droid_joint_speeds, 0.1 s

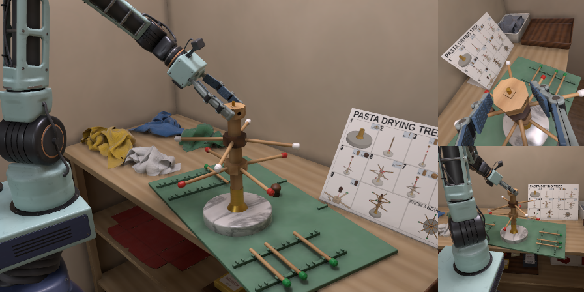R joints -38 7 -22 121 -61 48 109, 519 -50 348, 48 -58 -66, -77 -63 0, 78. Torso joints 396. Base. Camera -132 -966 700, 51 77 -38, 82 -57 -5

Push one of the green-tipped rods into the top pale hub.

[-0.13, -0.21, 0.12, -0.03, 0.14, 0.33, -0.10, 0.44, 0.000, 0.000, 0.000, 0.00]
